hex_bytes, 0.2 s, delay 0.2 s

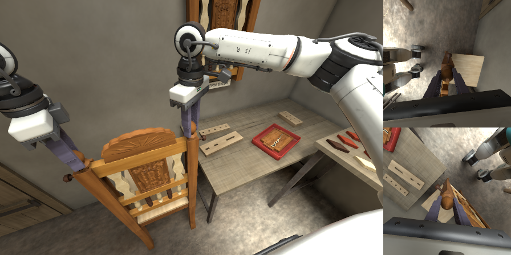R -2 315 348, 0 100 0, -53 0 -85, 35. L -309 315 224, 1 100 0, -61 0 80, 35. Base. Head -20 41. Camera 696, 0 66 75, 100 0 0

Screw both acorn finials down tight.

800800800802801B8CD0A800800800803802B73CF9800800800800800
